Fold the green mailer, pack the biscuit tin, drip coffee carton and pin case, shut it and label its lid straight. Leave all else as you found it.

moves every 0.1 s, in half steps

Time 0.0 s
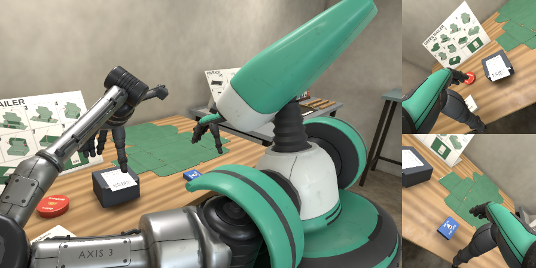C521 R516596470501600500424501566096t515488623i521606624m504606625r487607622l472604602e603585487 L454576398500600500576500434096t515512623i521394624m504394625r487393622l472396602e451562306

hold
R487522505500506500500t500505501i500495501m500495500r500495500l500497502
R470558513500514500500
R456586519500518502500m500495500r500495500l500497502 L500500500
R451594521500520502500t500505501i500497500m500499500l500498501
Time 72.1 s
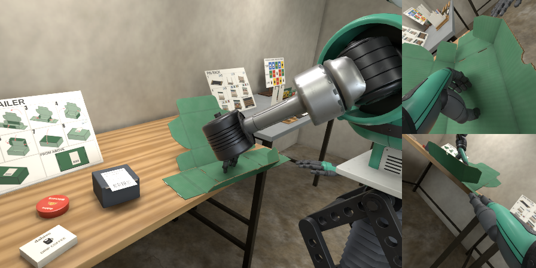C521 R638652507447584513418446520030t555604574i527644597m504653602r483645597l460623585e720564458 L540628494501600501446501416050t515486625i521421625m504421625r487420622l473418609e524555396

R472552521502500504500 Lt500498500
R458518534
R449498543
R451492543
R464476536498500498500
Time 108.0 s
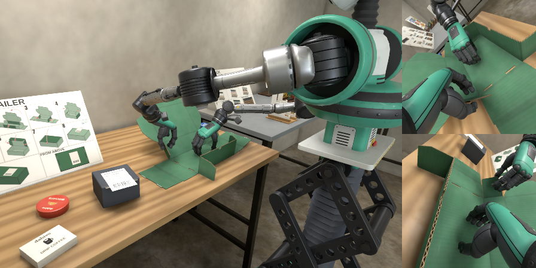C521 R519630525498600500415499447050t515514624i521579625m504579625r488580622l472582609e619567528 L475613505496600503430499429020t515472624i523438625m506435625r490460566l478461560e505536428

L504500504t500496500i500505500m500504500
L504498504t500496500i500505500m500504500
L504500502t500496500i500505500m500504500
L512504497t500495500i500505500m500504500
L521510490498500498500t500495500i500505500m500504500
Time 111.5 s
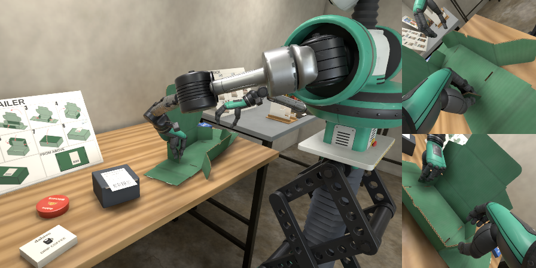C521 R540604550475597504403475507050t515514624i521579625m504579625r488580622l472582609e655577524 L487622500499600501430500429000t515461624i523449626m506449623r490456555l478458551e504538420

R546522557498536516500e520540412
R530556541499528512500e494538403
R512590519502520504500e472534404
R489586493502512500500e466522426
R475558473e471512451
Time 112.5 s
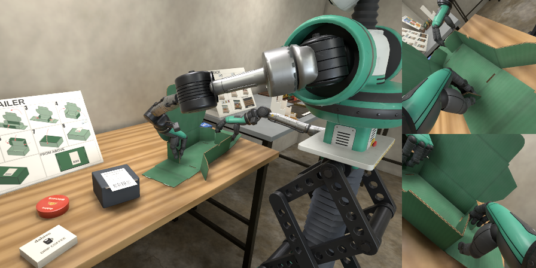C521 R540621550468594512412466532050t515514624i521578625m504579625r488580622l472582609e647586494 L487622500498600501430500429000t515461624i523449626m506449623r490456555l478458551e504538420

R466498462i500499500
R482498480
R500494502i500501500e505500507
R510492515t502502501
R512490517i500502500
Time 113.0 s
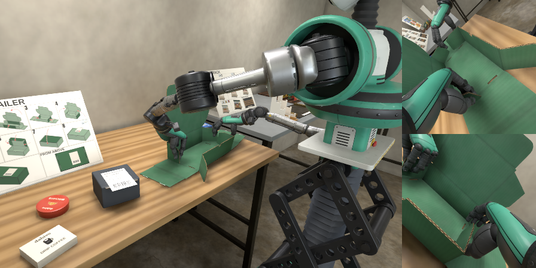C521 R538619546468594512411466531050t514513624i521578625m504579625r488580622l472582609e645587492 L487622500498600501430500429000t515461624i523449626m506449623r490456555l478458551e504538420

R512484517i500501500
R512472517500498500500e514498522
R514442520500494500500e520496540
R522416520500492500500e521494549
R548424519500492500500t500500499
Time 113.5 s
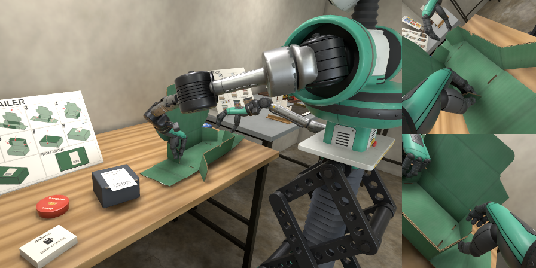C521 R542607551467594511411465529049t516515625i521579625m504579625r488580622l472582609e649586499 L487622500499600501430500429000t515461624i523449626m506449623r490456555l478458551e504538420

R575448516500492500500e553494510
R597472515e568494489
R605482513498496500500e562496468
R607490512498496498500e566492467
R601492513
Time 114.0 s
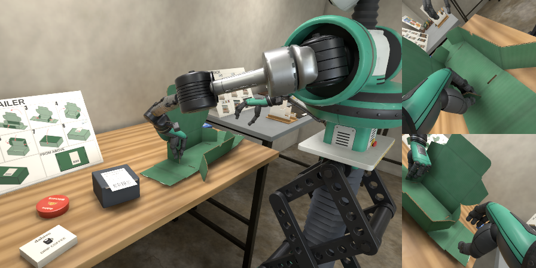C521 R565598554466594509409465524049t516515624i521579625m504579625r488580622l472582609e664584496 L487622500498600501430500429000t515461624i523449626m506449623r490456555l478458551e504538420

R565496509500498498500
hold
R502504502
hold
hold
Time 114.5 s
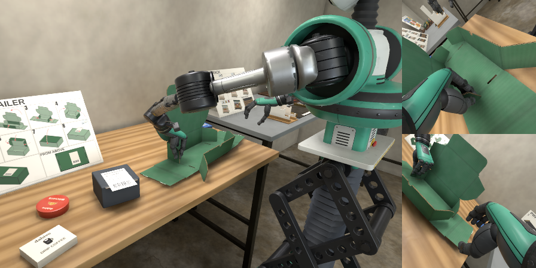C521 R574598555467594509409466523049t516515624i521579625m504579625r488580622l472582609e671583494 L487622500498600501430500429000t515461624i523449626m506449623r490456555l478458551e504538420

B501499502
L502512496496502496500 B503497504
L504512496 B505494507
L506512497496504496500 B506492510
L507512495498504498500 B507491513
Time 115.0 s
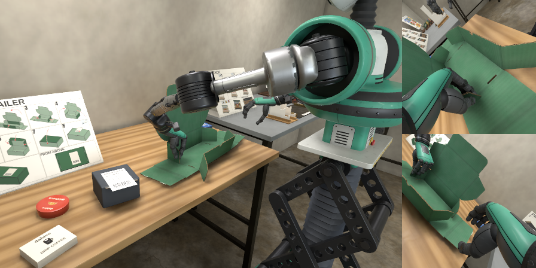C521 R572598557467594509409466522049t516515624i521579625m504579625r488580622l472582609e670583498 L487622500499600501430500429000t515461624i523449626m506449623r490456555l478458551e505538420

L509512495498506498500 B509490515
L509512493496506496500 B510489516
L511512495496506496500 B510488517
L511512495496506498500 B509488517
L509512493496506498500 B509488516
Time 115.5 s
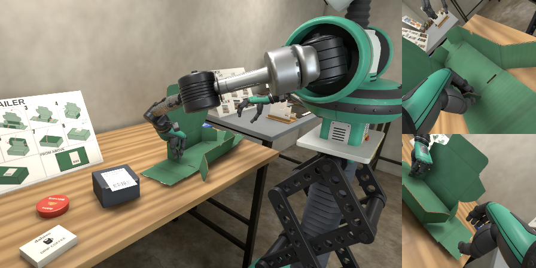C521 R566598562467594507407466517049t516515624i521579625m504579625r488580622l472582609e667583509 L487622500498600501430499429000t515461624i523449626m506449623r490456555l478458551e506538421

L509512493498506496500 B509489514
L509512493498504496500 B508491513
L505512494496502496500 B506493510
L503512494496502496500 B504495507
B503497504
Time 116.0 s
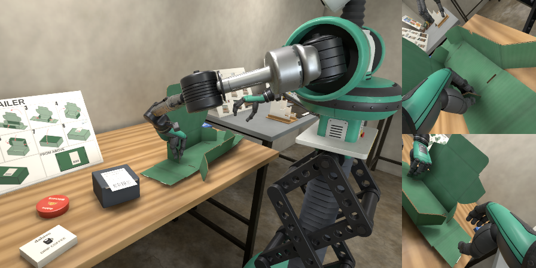C521 R561598565466594505407466513049t516515624i521579625m504579625r488580622l472582609e665583516 L487622500499600501430500429000t515461624i523449626m506449623r490456555l478458551e508538422

Lt508459475
hold
hold
L498500500500500500500
Rt512505501i500509500m500504501
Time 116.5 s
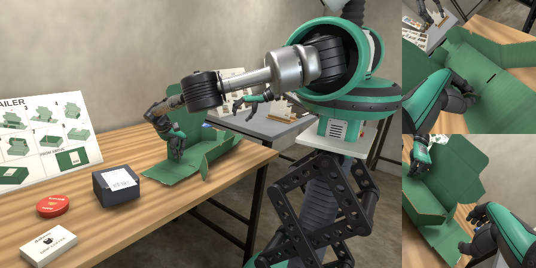C521 R561598566466594505407466513049t516515624i521579625m504579625r488580622l472582609e664583517 L487622500498600501430500429000t515461624i523449626m506449623r490456556l478458551e507538422

Rt538525495i502528496m500515502r499510501l499503499
Rt552547480i504551483m500549495r498528499l495514496
Rt542565463i505552474m500557487r497546490l492525490
Rt506568454i504535477m501554476r496547482l490531483
Rt489548465i502515487r497536478l493525483
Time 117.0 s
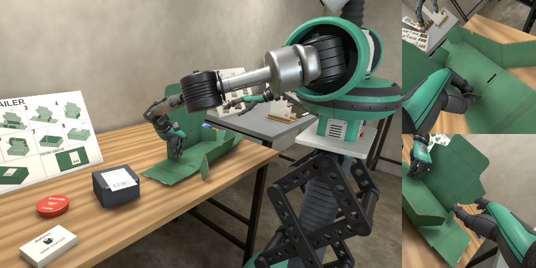C521 R561598566466594505407466513044t573578592i526637603m504639615r484624614l465605601e664583517 L487621500498600502430500429000t515460624i524449626m506449623r490456556l478458551e507538421

Rt485525481i501506494m500514488r498519485
Rt494507494m500505495r499509491l498508493
R504502498t495502500i500502498r500504496l499504495
R535512492500506500500r500502498
R570526483500512500500
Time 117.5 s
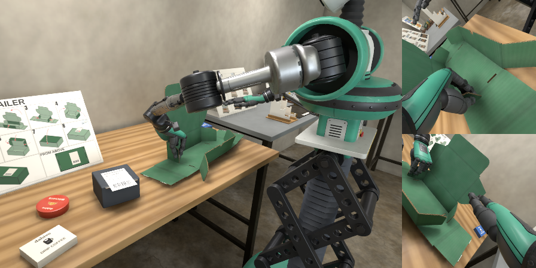C521 R563598565466594505407466514030t556604574i527643597m504653602r482645598l461622586e667582515 L487621500498600502430500429000t515460624i524449626m506449623r490456556l478458551e507538421

R593538478500514500500
R593546476498514502500e579458420
R583558475498514502500e585444441 L498500502498500498500
R572570470500514502500e576442452 L496496504496500496500
R562582468500512502500e555450454 L491490505496500496500
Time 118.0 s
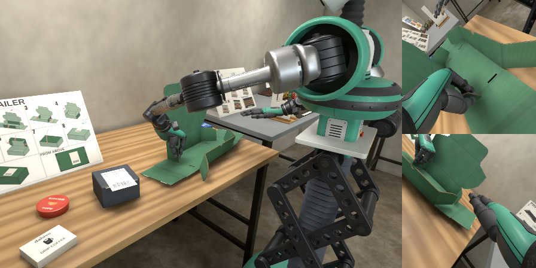C521 R584609559466594509410465524030t555604574i527644597m504653602r482645597l460622585e687571497 L487621500499600501430500429000t515460624i524449626m506449623r490456556l478458551e508538422

R552588465500510502500e537460460 L491490505496500496500
R544590469500510502500e528468481 L489488507496500496500
R537594474502510502500e521480496 L491490507496500496500
R520600486e502504516 L489490507496500496500
R500600500e486522537 L491488509496500496500
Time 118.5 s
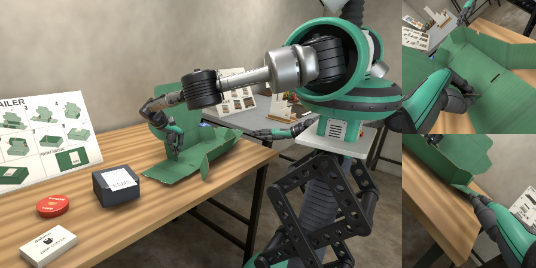C521 R596634551464593513413462532030t555604574i527644597m504653602r482645597l460622585e693565493 L484618502503600498430501429000t515460624i524449626m506448624r490456556l478458551e508537427

R491566507500500498500e486520535
R496528504 L498496504
hold
hold
Li493523488m498518489
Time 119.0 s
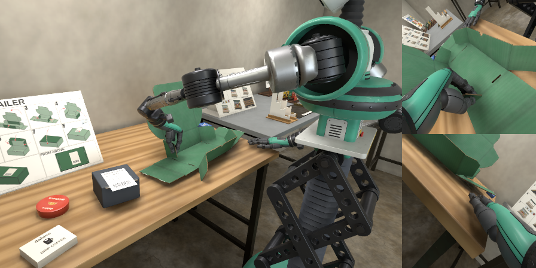C521 R595643552465593513413463532030t555604574i527644597m504653602r482645597l460622585e691567497 L484617503505600497430501429000t515460624i524449626m506448624r490456556l478458551e508537429

hold
hold
L500500498
hold
hold
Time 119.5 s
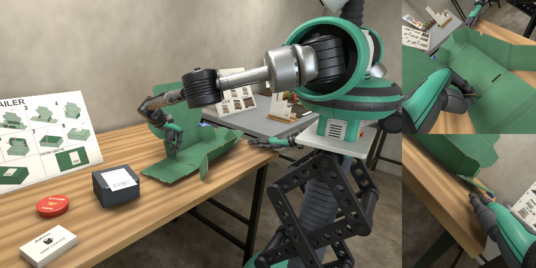C521 R595643552465593513413463532030t555604574i527644597m504653602r482645597l460622585e691567497 L484617502505600497430501429000t515460624i524450626m507448624r490456556l478458551e508537428

hold
hold
R478498514 Lt508459475m498518487
R455496529
R444496536
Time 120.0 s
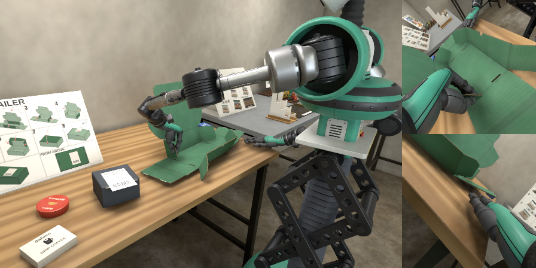C521 R591643554465593513413463532030t555604574i527644597m504653602r482645597l460622585e688570498 L484617502505600497430501429000t515461624i524450626m506448624r490456556l478458551e508537428

R446494536
R461478528500492500500
R476460521498484498500
R491446513498476496500
R495440508500472496500
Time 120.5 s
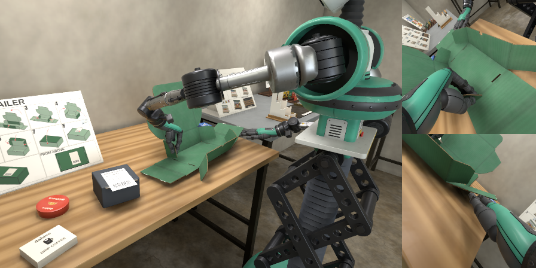C521 R582635561466594508409465521029t555604574i527643597m504653602r482645597l460622585e681575504 L484617502505600497430501429000t515461624i524450626m506448624r490456556l478458551e508537429

R489440505500468498500
R481442506500466498500
R473446505500464498500
R472454503500462498500e489492583 L500500500
R468462503500462498500
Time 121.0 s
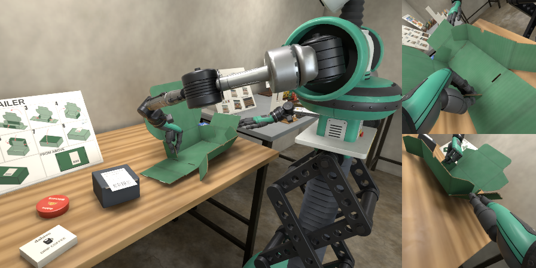C521 R577623562467594499406467495029t555604574i526643597m504653602r482645597l460622585e683573521 L484617502505600497430501429000t515461624i524450626m506449624r490456556l478458551e508537429

R466466502500462496500i501501499
R464468500500464498500 L506502501
R462474500500464498500i501501498 L510508499502502504500
R460478500500464498500i501502498 L512512497504502504500
R462482500500466498500i501501498 L512510497504500504500
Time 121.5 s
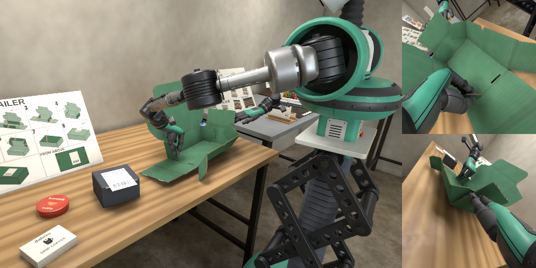C521 R566615562472595488413469462030t555604574i527644597m504653602r482645597l460622585e672572539 L485619502503600499430501429000t515461624i524449626m506449623r490456556l478458551e508537427

R474488499500478498500 L511512495504500504500
Ri500502497 L509514493
R500498498500498500500i500501498m500501499 L509514493504502504500
R502500498i500501499 L509514495
L506512497502500502500
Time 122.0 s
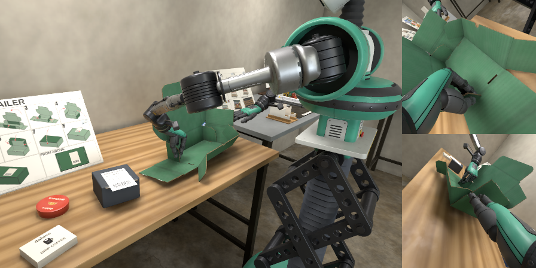C521 R564614562473595486416470456030t555604574i527644595m504653603r482645597l460622585e668572543 L487621501499600501429500429000t515461624i524449626m505450623r490456556l478458551e508538422

Ri500500501
R498500500 Lt508459475i493524487m499516490
Ri499499501
Ri499500500m500501499
R500502500 L502508496500500502500
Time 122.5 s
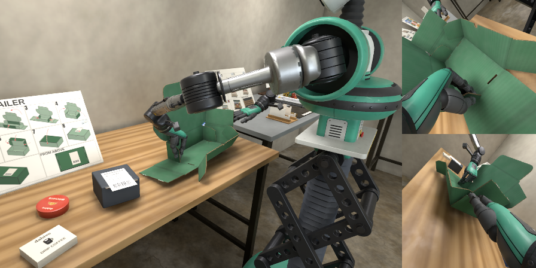C521 R564614562473595486416469456030t555604574i526644597m504653603r482645597l460622585e668572543 L487621501499600502430500429000t516461624i523449626m506450623r490456556l478458551e508538422

R502504498 L504510496503500506500
R504506496 L505514494505500507500
R502506496 L505516494505502507500
R502506498i501500500m501501498 L505516494503502506500
R502506498 L505518494502500504500
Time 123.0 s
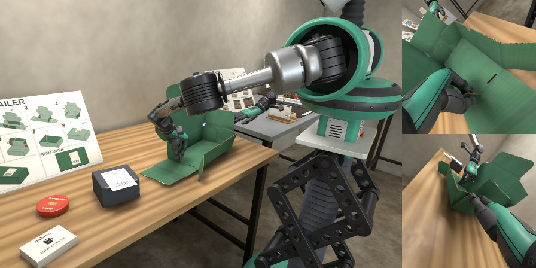C521 R565616562473595486416469456030t555604574i526643597m504653602r482645597l460622585e668572542 L488623501492599507429499429000t516461624i523449626m506450622r490456556l478458551e508538418

R502504498 L505520494502500504500
R502504498 L503522494502500504500
R502506498m501500500 L503522494502500504500
R502506498i501501499 L503522494502500502500
R500504498i501501498m500500501 L501522494
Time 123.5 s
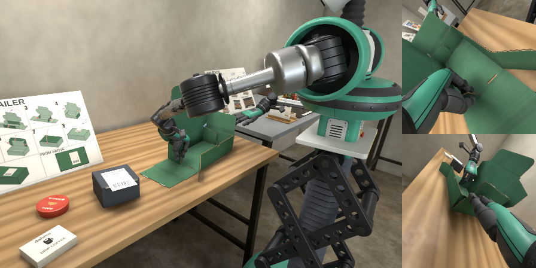C521 R566617561473595486415469456030t555604574i527643597m505653602r482645597l460622585e669573542 L489624501487599510430498429000t515461624i523449626m506450622r490456556l478458551e508539415

Rm500500501 Lt506459475i494523488m499515491
Ri501501498 L501522494498502500500
Rm500501499
Ri501500500m500500499
hold
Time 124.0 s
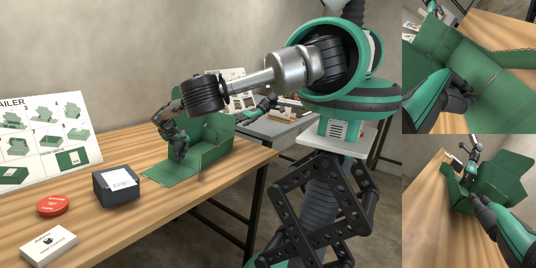C521 R566617561473595486415469456029t555604574i527643597m504653602r482645597l460622585e669573541 L489624501487599511430498429000t515461624i523449626m505450622r490456556l478458551e508539414

Rm500501498
R496500502i501500500m500501499
R494500501m500500501
R494500501m500500501
Rm500501500
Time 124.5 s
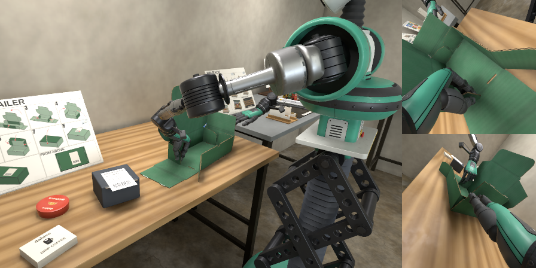C521 R566617561473595486416469456029t555604574i527642597m504653603r482645597l460622585e669573542 L489624501487599511430498429000t515461624i523449626m505450622r490456556l478458551e508539414

Rm500501498
Rm500499501
Rt503499501i499499502m500498502
Rt519481511i497492509m500494505r500498502
Rt522453530i496483516m500485511r502489510l501498504
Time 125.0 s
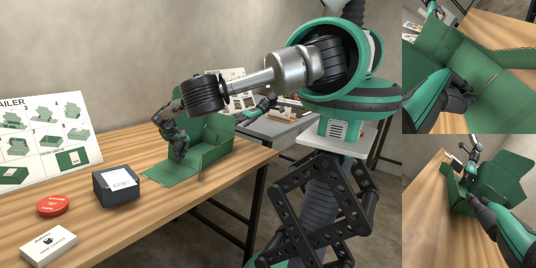C521 R566617561473595486416469456032t565595580i526638603m504646611r483644599l461622585e669573542 L489624501487599511430498429000t515460624i523449626m505449622r490456556l478458551e508539414

Rt501424544i495469522m500471515r503478517l506490511
Rt458408541i497475516m500463513r504473518l508488513
Rt444426524r503479512l509488511
Rt456455505i499491504m500485502r502484507
Rt480480497r501489504l504494505
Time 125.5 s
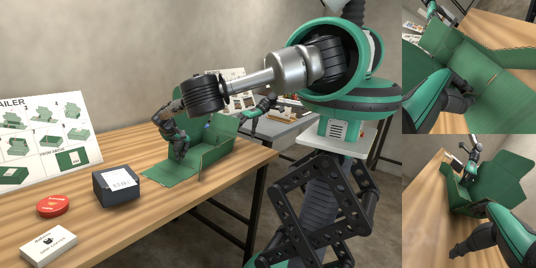C521 R566617561473595486416469456096t523493625i521608623m504607625r487612619l470608599e669573542 L489624501487599511429498429000t515460624i523449626m505449622r490456556l478458551e508539414

Rt489492498
hold
R492496501500498502500t495507501i500495501m500495500r500493501l501496502
R484490502497494506500t498513501i500490501m500489500r500488500l500493504
R475484503495490510500t499513501i500488501m500488500r500487500l500490505
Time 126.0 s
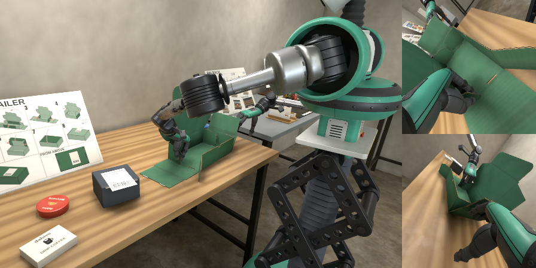C521 R564616561471594484418467454085t515497625i521598626m504598625r487598621l472598606e668573542 L489624501487599511429498429000t515460624i523449626m505449622r490456556l478458551e508539414

R471480505493490511500t500512500i500488500m500488500r500488500l500489504
R472480503493490511500t500511500i500489500m500488500r500487500l500489503
R474480503493488509500t500512500i500489500m500488500r500487500l500492501
R474480503493488509500t500502500i500501500m500499500r500495500l500497500
R471482505493490509500t501512499i500495499m500498499r500496500l500497500
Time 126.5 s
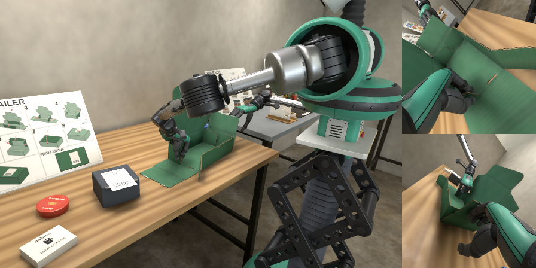C521 R557611562464590475426456449059t515511625i521586626m504584625r487582621l472585609e660574545 L489624501487599511429498429000t515460624i523449626m505449622r490456556l478458551e508539414

R472484503493488509500t502527495i500486498m500494498r500498500l500497500
R474488501493486509500t503543488i500476497m500487498
R476492499493484509500t503537487i500477496m500486498
R474494497491484509500t498480504i500508502m500502502
R474494497491484509500i500515503m500508503
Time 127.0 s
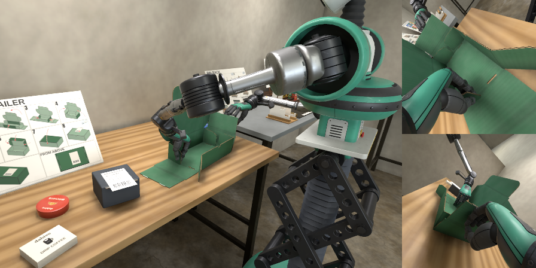C521 R552608561460585465436447444004t518548616i521563623m504571623r487580621l472582609e650574547 L489624501487599511429498429000t515460624i523449626m505449622r490456556l478458551e508539414

R474494499491484509500m500511503
R471494493493482507500i500505500m500507501
R465492486495480506500t500496500m500505500
R462492478498480502500
R463492474500482498500
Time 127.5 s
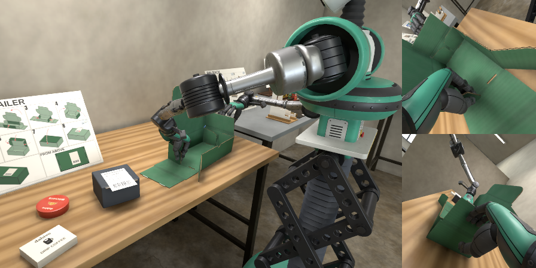C521 R544606557463580453451440437051t515515625i521579626m504582626r487580621l472582609e637573550 L489624501487599511430498429000t515460624i523449626m505449622r490456556l478458551e508539414

R463496468509488495500m499501500
R468502464517494488500m499501499
R470508461524498482500m499501500e490502495
R470516463526500481500i500501500m500501500
R472526465528502481500
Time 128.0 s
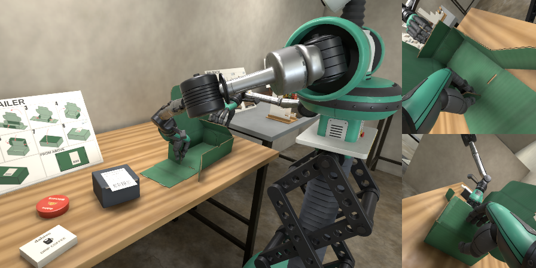C521 R538607550474589464448455427049t515515625i521577625m504580625r487580621l472582609e632572550 L489624501487599511429498429000t515460624i523449626m505449622r490456556l478458551e508539414

R477534471528502479500
R480540478528502479500i500504500
R484546484526500481500
R491550491524500482500i500504500m500499500
R498550500520502486500i500501500
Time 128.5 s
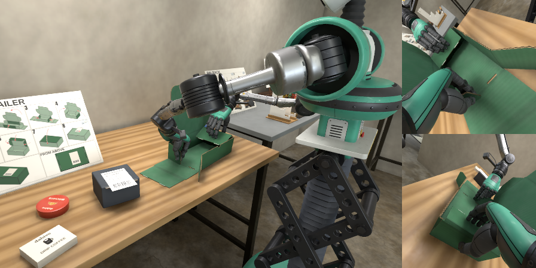C521 R534617545491599487443484420051t515515625i521581625m504581625r487580621l472582609e628571551 L489624501487599511429498429000t515460624i523449626m505449623r490456556l478458551e508539414

R503546508517502488500i500499501
R508544517513500489500i500498500m500498500
R508532519509500493500
R505518511504500496500i500497500m500498500
hold
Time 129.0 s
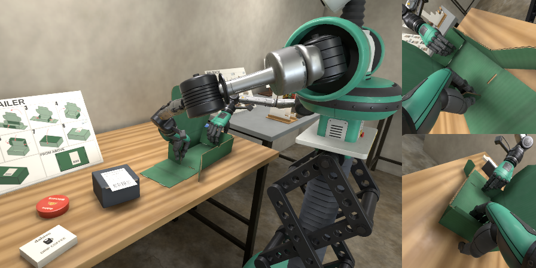C521 R536625548497600495442494419050t515514625i521580625m504580625r487580621l472582609e627570551 L489624501487599511429498429000t515460624i523449626m505449623r490456556l478458551e508539414

R498504502
Ri500498500m501498501
Rt500505500i500499500m501500500r500495500l500495500
R500502504i500500499
R501502506500500500500r500495500l500495500
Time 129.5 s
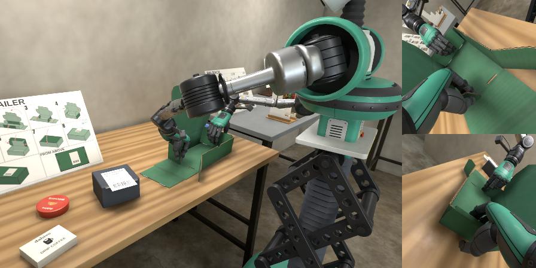C521 R536625548497600495442494419046t515518625i521580625m505580625r487578622l472577609e628570551 L489624501487599511429498429000t515460624i523449626m505449623r490456556l478458551e508539414

R501504508t500504500m499500500r500501500l500495500
R501502508498500502500t500504500i500500501l500495500
R501502508t500504500i500500501l500495500
R501502508t500504500l501500500
R499502508498500500500t500504500
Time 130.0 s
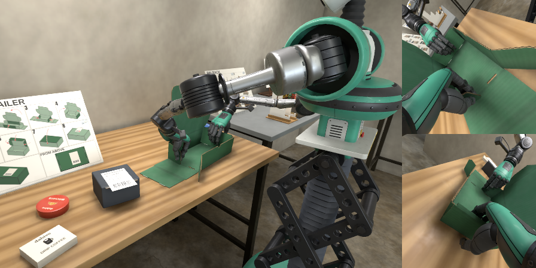C521 R537625549496600494442493419042t515524625i521581626m504581626r487580622l472575609e628570551 L489624501487599511429498429000t515460624i523449626m505449623r490456556l478458551e508539414

R499502508t500504500
R501502508498502502500t500504500i500500499m500499500l500499500
R501502508t500504500r500499500l499500500
R501502510t500504500m500499500r500499500
R501500510498500502500t500504500r500499500l500499500
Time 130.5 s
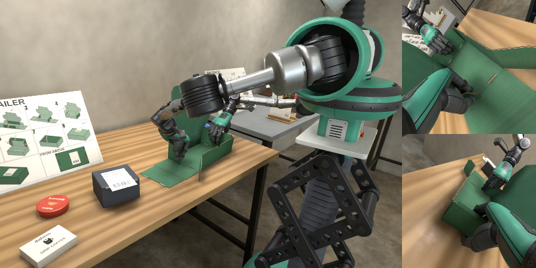C521 R538625550495600493442492419038t515529625i521582625m504582626r487581622l472577609e629570551 L489624501487599511429498429000t515460624i523449626m505449623r490456556l478458551e508539414

R501502510t500503500r500499500
R503502510t500503500i500500501m500499500r500499500l501499500
R503500510498502500500t500503500r500499500
Rt500503500i500499500m500499499r500499500l500499500
Rt500503500i500501500m500499499r500499499l500499500
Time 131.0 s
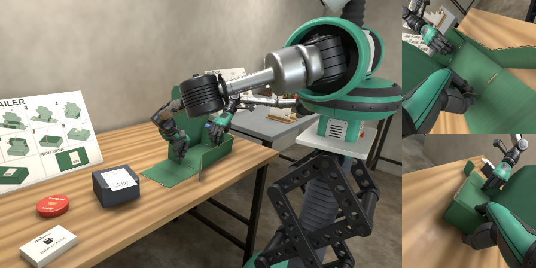C521 R538625551494599492442490419035t515534625i521584625m504584626r487583622l472580609e629570552 L489624501487599511429498429000t515460624i523449626m505449623r490456556l478458551e508539414

Rt500503500r500500499
Rt500503500m500499500
R499500506t500503500m500499500
Rt500503500i500501500m500499500r500499500
Rt499503500
Rt499503500m500499500r500499500
Rt500503500
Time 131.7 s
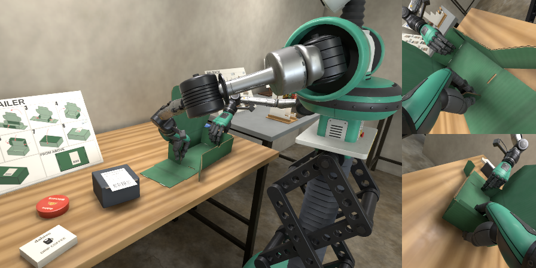C521 R538625551494600492442490419031t515540625i521587626m504586626r487585621l472582609e629570552 L489624501487599511429498429000t515460624i523449626m505449623r490456556l478458551e508539414

Rt500503500m500499500r501500500l500500501
Rt501509497i500496500m500497499r501499500l500501500
Rt503522489i499487499m501492498r500497500
Rt505534480i499479498m501487498r500495500l500498500
Rt505532479i499476497m501486498r500494500l500499500
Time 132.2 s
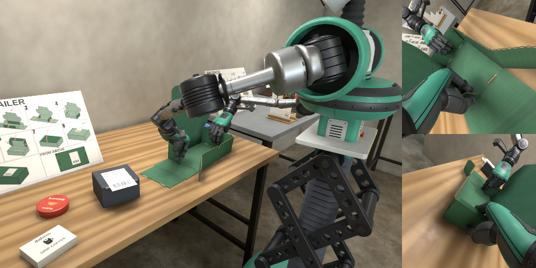C521 R539626552494600492442490419011t517556619i521581625m504582625r487583621l472582609e629570552 L489624501487599511429498429000t515460624i523449626m505449623r490456556l478458551e508539414

Rt504525483m500488498r500493500
Rt504525484i500479496m500489497r500493499l500495501
Rt504526485m500489498r500494499
Rr500494499
Rt504528483
